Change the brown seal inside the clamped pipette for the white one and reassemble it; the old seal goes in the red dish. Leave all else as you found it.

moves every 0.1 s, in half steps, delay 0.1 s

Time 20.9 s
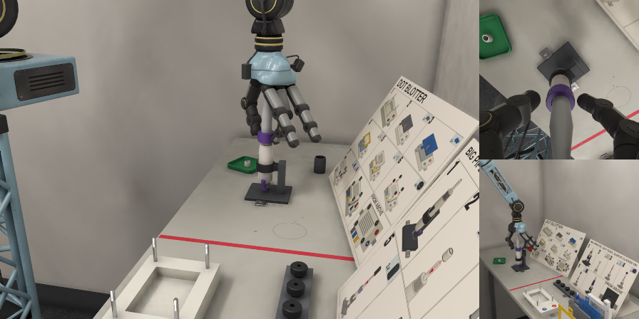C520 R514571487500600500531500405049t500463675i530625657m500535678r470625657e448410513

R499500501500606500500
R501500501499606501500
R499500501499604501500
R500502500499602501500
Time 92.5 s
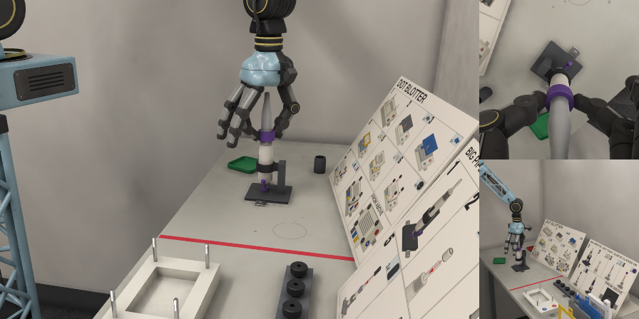C520 R514571487500600500402500479031t500472675i530595677m500527677r470595676e447423539

R501504501501588501500
R501504501501554501500
R501504501500520500500
hold
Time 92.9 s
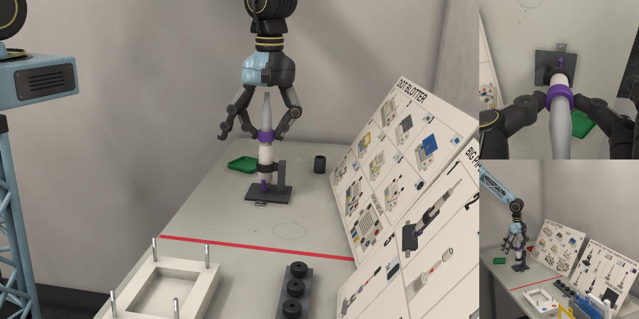C520 R514571486500600500402500520031t500472675i530595677m500527677r470595676e447428545

hold
R501502501t500518494m500472490
R501498501t500504499m500493499
Rt500499500m500499500
Rm500500499
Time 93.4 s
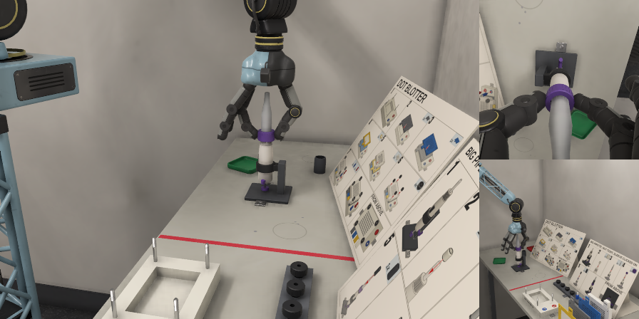C520 R514571486500600500402500520033t500471675i530595677m500528678r470595676e447427545

Rt500499499m500500499
R500500500500494500500t500499500
R500500500500462500500t500497500i500502499m500501500r500502499
R500500500500426500500t500497500m500502500
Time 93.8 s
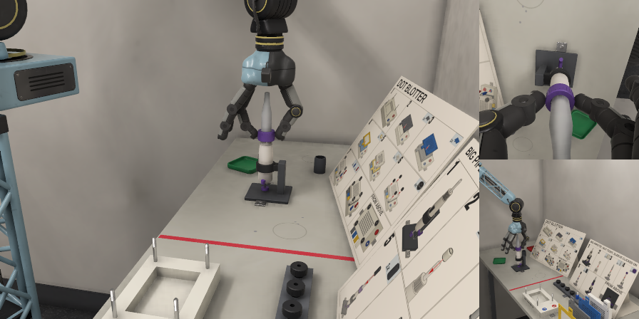C520 R514571487500600500401500511037t500469675i530595677m500530677r470595676e447427544

R500500500501406499500
R500498500501402499500t500499500
R499498501501400499500
R500498500500398500500i500502499m500499500r500502499
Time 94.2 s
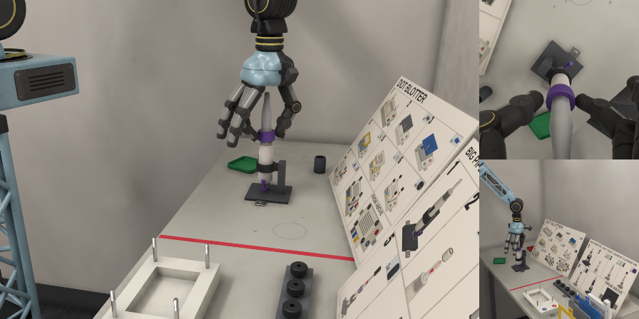C520 R514571487500600500416500446041t500467675i530596676m500532677r470596675e447419533

R500500500500398500500i500506497r500505498
R500500500500398500500r500505498
R499500501501396499500
R500498500501394499500
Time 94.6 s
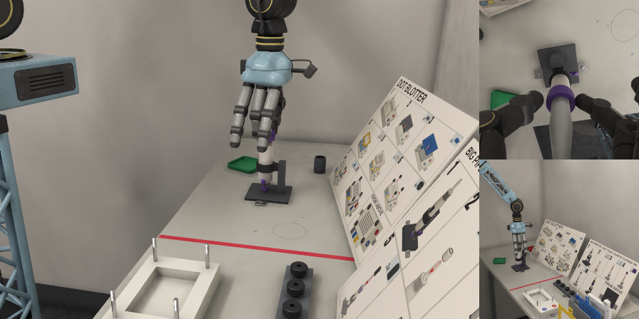C520 R514571487500600500473500404041t500467675i530601673m500531677r470601673e448414523

R499498499501394499500
R500498500501394499500
R499500501500392500500t500499500i500508495r500509495
R500498500500390500500m500501500
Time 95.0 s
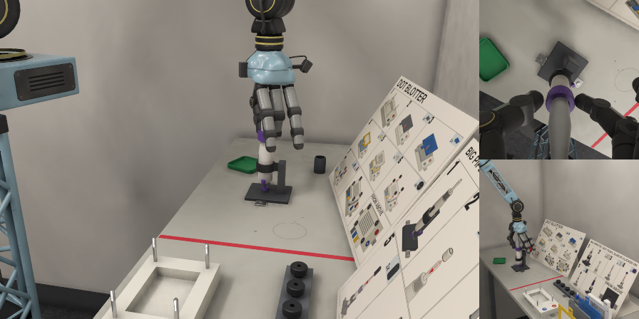C520 R514571487500600500547500412041t500467675i530603672m500531677r470603672e448410512

R499500501500388500500i500513492r500513492
R500498500501388499500i500510493r500509494
R499500499501388499500i500510493r500510493
R499500499500388500500i500508494r500508494
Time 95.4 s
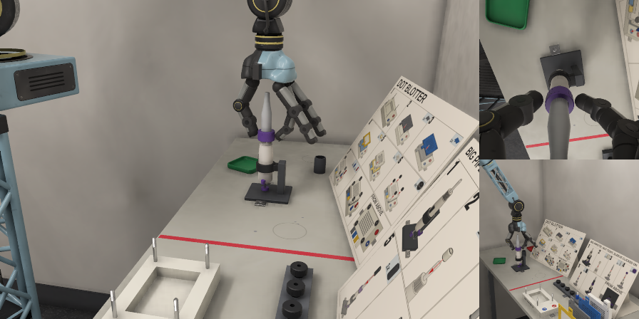C520 R514571487500600500596500471042t500466675i530617663m500532677r470617663e448407500

R500500500500388500500t500499501i500506495r500506495
R500498500500388500500i500503497r500503497
R500498500501388501500i500503497r500503497
R500500500501386501500m500501501
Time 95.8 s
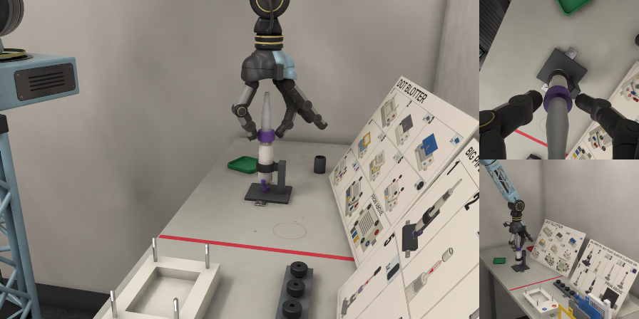C520 R514571487500600500587500549043t500465676i530621661m500532677r470621660e449406490

R500500500500386500500r500505496
R499500499500388500500i500505496
R499500499500388500500r500502498
R500500500501388501500i500502498
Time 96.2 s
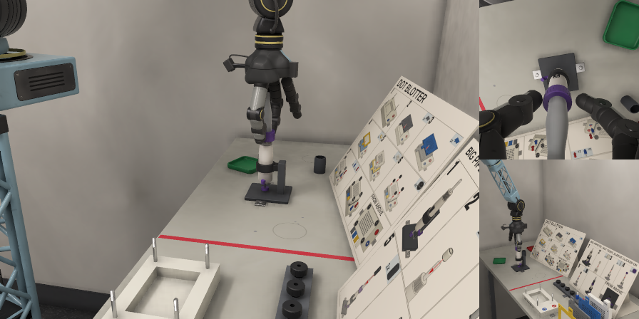C520 R514571488500600499526501597045t500465676i530624657m500533678r470625657e450405480

R500500500501388501500
R500500500500388500500
R500500500501386499500
R500500500500386500500
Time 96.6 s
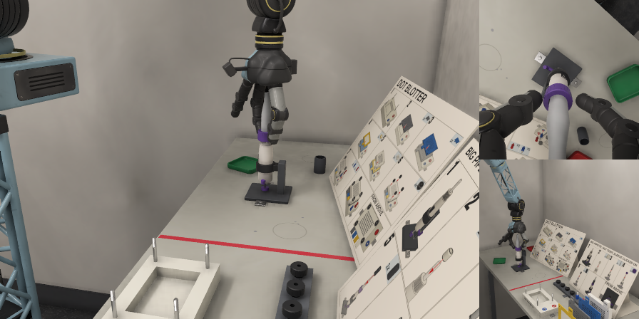C520 R514571488500600500448500586045t500465676i530624657m500533678r470624657e450407469

R501500499501388501500
R500500500501388501500
R500500500500388500500
R500500500500390500500
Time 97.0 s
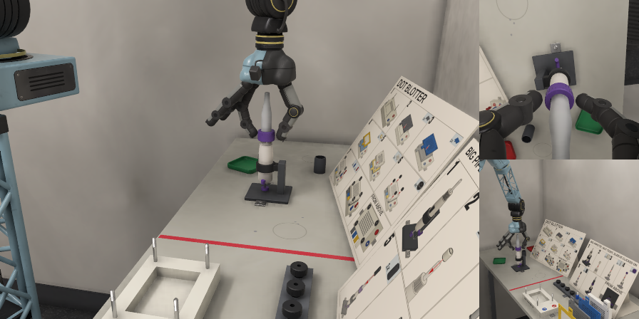C520 R514571488500600500403500523045t500465676i530624657m500533678r470624657e451409458

R500500503500392500500
R500500500501422501500
R499500499500464500500
hold
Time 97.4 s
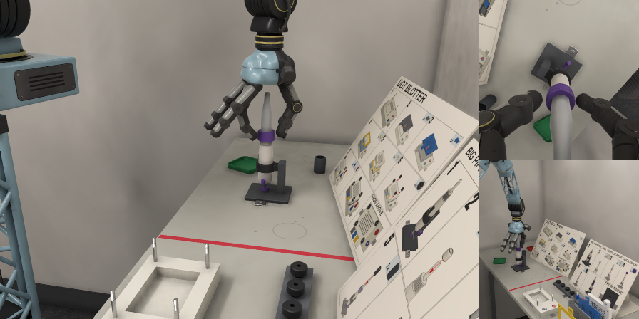C520 R514571488500600500405500469045t500465676i530624657m500533678r470624657e452412450

hold
R500500500
Rt500503500m500497500
Rt500506500m500493500
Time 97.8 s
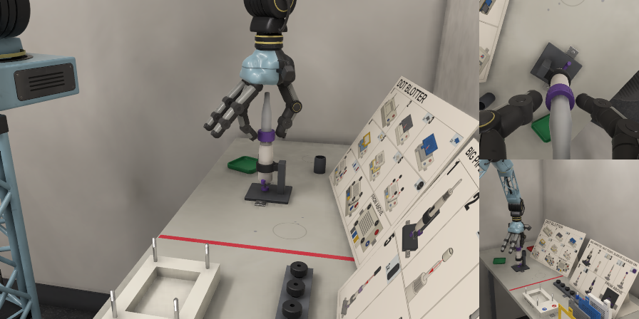C520 R514571488500600499405500469044t500466676i530624657m500532678r470624657e452412450

R500502500m500494500
R500502500t500506500m500499500
R500502500500512500500t500506500
R500500500500550500500t500507498i500498501m500486496r500499501
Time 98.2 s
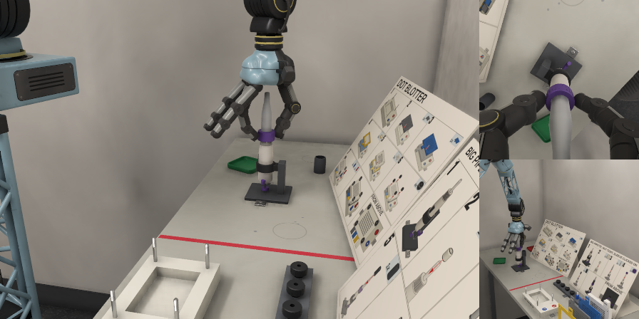C520 R514571488500600499404500472036t500471676i530624657m500530679r470624657e452412450

R500500500500588500500t500517493i500494505m500469488r500494505
R499500501501608499500t500527488i500493506m500457479r500493506
R499500501501612499500t500528488i500492506m500457479r500492506
R499500499500614500500i500492506r500492506
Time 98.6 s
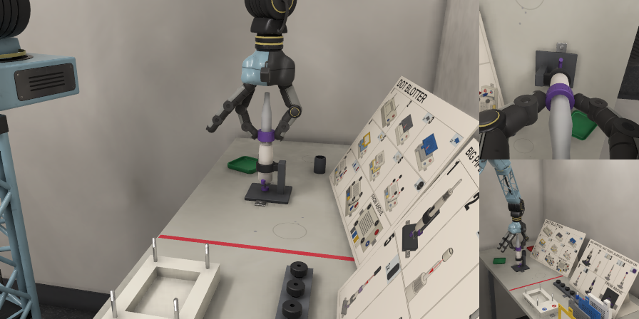C520 R514571488500600500408500539031t500472676i530617663m500527677r470618663e451409460

R497498500499614501500i500492506m500458480r500492506
R497500500500614500500i500492505r500492505
R497500503500612500500i500492505r500492505
R497498503500612500500i500492505r500492505
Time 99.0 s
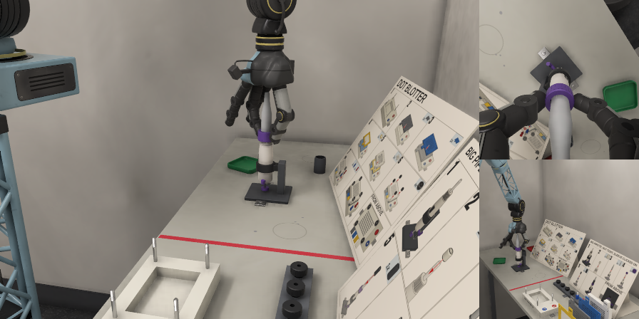C520 R514571487500600500464500593031t500472676i530607670m500527677r470607670e450407470

R497500503499614501500i500492505r500492505
R497500503500614500500i500492504r500493504
R497500503500612500500
R496500504500612500500
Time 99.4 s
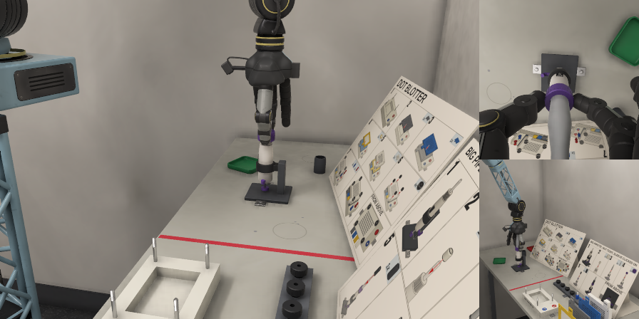C520 R514571487500600500541500591031t500472676i530598675m500526677r470599675e450406481

R497500506500614500500i500497501r500498501
R497500506500614500500
R499500507501614501500
R499500507501612501500
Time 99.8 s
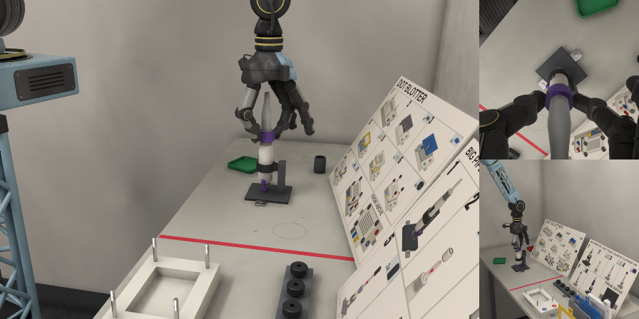C520 R514571486500600500594500533031t500472676i530595676m500526677r470598675e449406491

R500500506500612500500
R501500507499612501500
R501500507499614501500
R501500507500614500500
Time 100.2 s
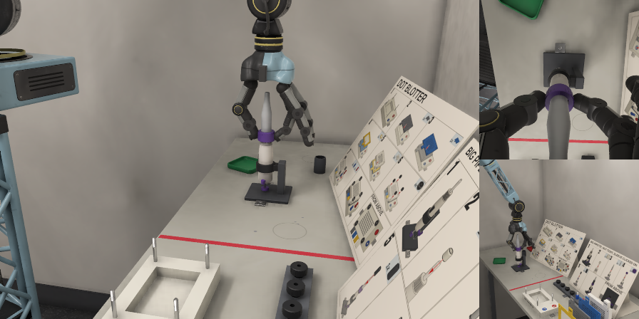C520 R514571486500600500590500456031t500472676i530595676m500526677r470598676e449408502

R501500507500612500500
R503500506500610500500
R504500507500608500500
R504500504500608500500
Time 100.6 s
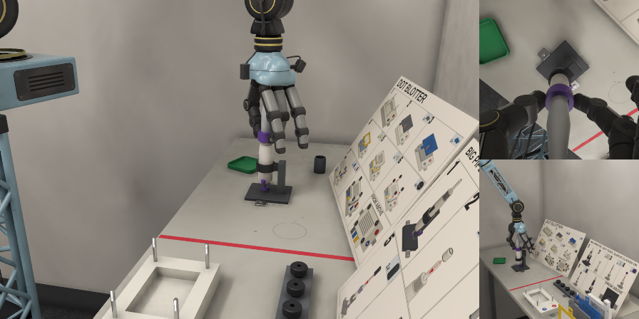C520 R514571487500600500523500403031t500472676i530595676m500527677r470598676e448410514

R504500504500608500500
R506500503500606500500
R506500503500604500500
R504500501501604501500
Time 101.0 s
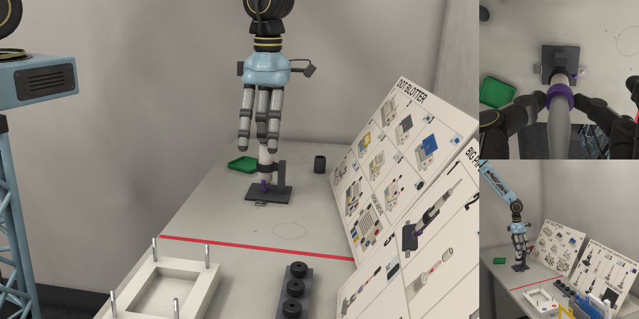C520 R514571487500600500459500409031t500472675i530595676m500527678r470598676e447415525

R504502501500604503500
R504502501499602501500
R503502500499600501500e499536559
R503502500500598500500
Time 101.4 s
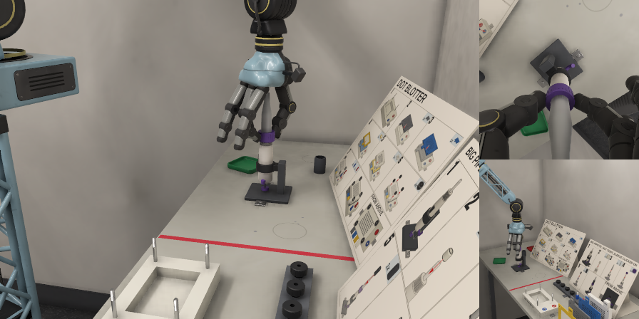C520 R514571487500600500409500459031t500472675i530595676m500527678r470598676e447421536

R501502499500598500500
R501502499500594500500
R501502499500564500500
hold
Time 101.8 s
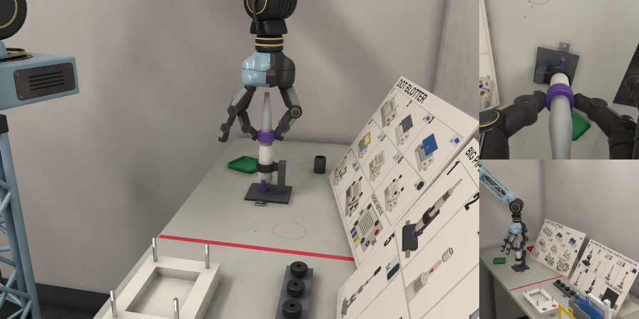C520 R514571487500600500402500518031t500472675i530595676m500527678r470598676e447427544

R499500499500504500500
hold
Rt500526489m500460482r500499500
Rt500521492i500497501m500468487r500497501
Rt500514495i500496502m500478493
Rt500506499i500499501m500491498r500501500
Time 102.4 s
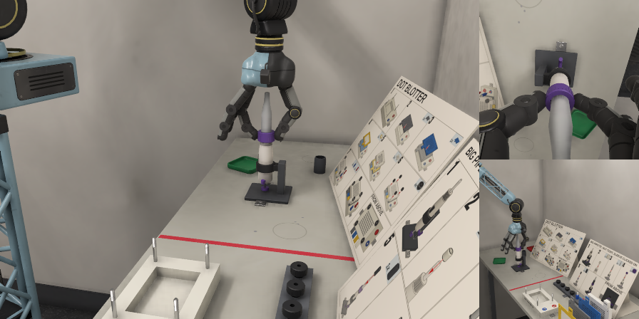C520 R514571487500600500402500520032t500472675i530593677m500527678r470595676e447427545

Rt500501500i500502499m500499500
R500500500t500500499m500500499
Rt500500499
R500500500t500500499m500500499
R500500500500496500500t500498500m500502500
R500500500500466500500t500496500m500503500
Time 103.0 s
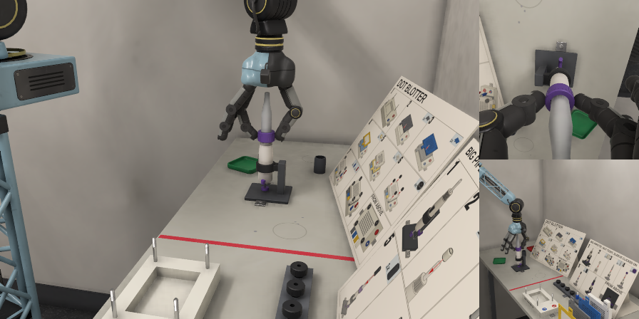C520 R514571487500600500402500519037t500469675i530595676m500530678r470597676e447427544

R500498500500430500500t500496500m500503500
R500498500500406500500i500509496m500502500r500508496
R500498500501400499500i500519490r500515491e500468455
R500500500501398499500i500520488r500519488
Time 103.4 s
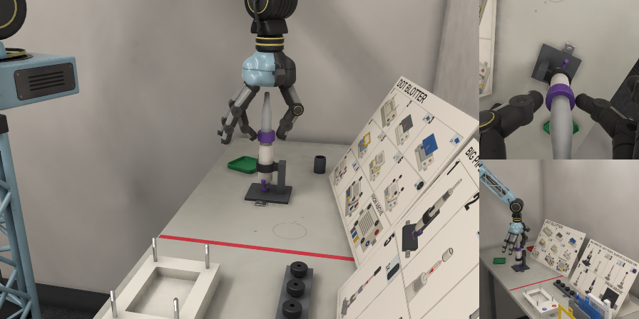C520 R514571487500600500404500471043t500466675i530600674m500532678r470602674e447422537

R500498500500398497500i500517488r500517488
R500498500499398499500i500512491
R499498501500396500500i500508493r500507494
R500500500500394500500i500505496r500505496
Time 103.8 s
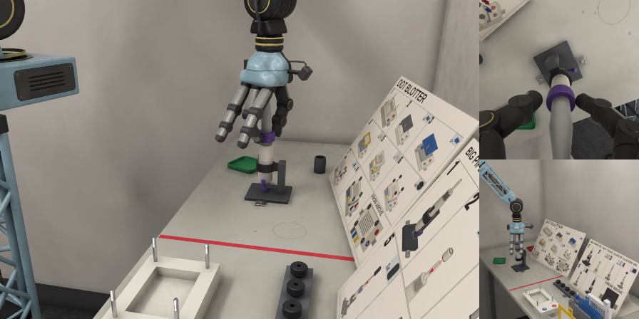C520 R514571487500600499447500415044t500465675i530621660m500533678r470620661e447416527

R500500500501394499500
R499500499501394499500r500502498
R499498501501392499500
R500498500500390500500
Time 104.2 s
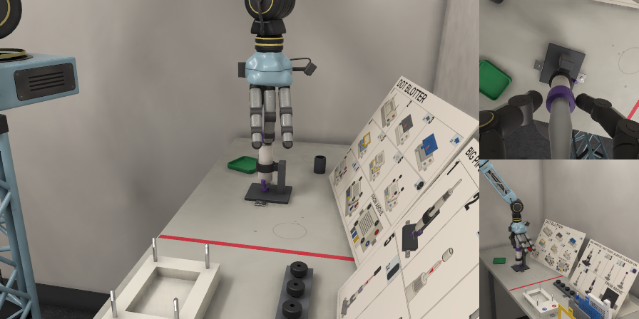C520 R514571487500600500520500402044t500465675i530625657m500533678r470624658e448411515

R500498500500388500500
R500500500500388500500
R499500499500388500500
R499498499500390500500
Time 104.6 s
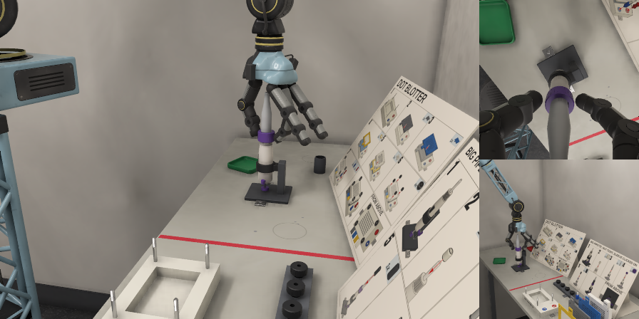C520 R514571487500600500584500445044t500465675i530625657m500533678r470624657e449408504

R500498500500390500500
R499500501501390501500
R500500500501388501500
R500500500501388499500
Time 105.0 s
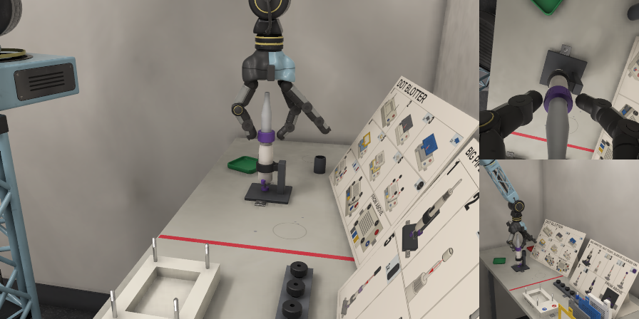C520 R514571487500600500598500520044t500465675i530625657m500533678r470624657e449406493

R500498500501388499500
R499500499500390500500
R499500499500390500500
R500500500501388501500
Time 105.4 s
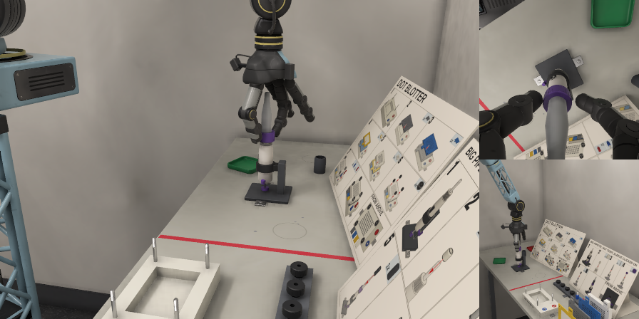C520 R514571487500600500554500584044t500465675i530625657m500533678r470624657e450406483

R500498500501388501500
R500500500500388500500
R500502500500390500500
R500500500500390500500
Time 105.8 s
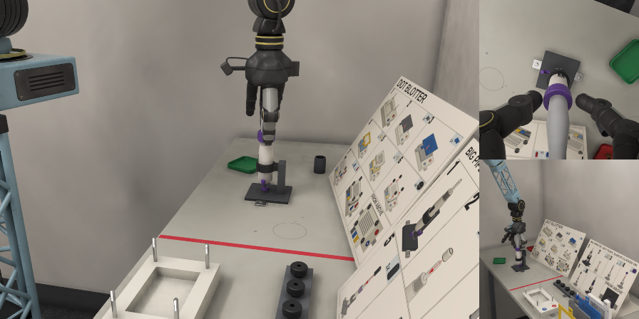C520 R514571488500600500478500598044t500465675i530625657m500533678r470624657e450406472

R501500499500390500500
R500500500500396500500
R499500501500432500500
R500500500501472501500
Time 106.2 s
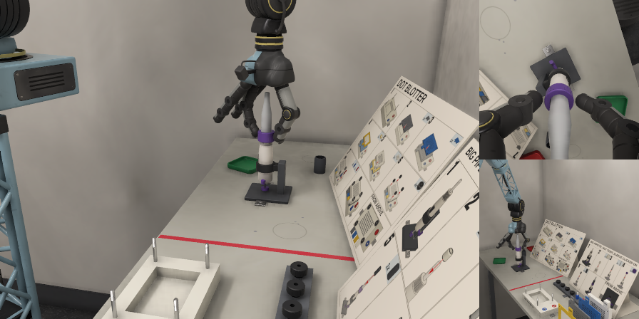C520 R514571488500600500416500554044t500465675i530625657m500533678r470624657e451408463

hold
R500500500
hold
Rt500502500m500497500
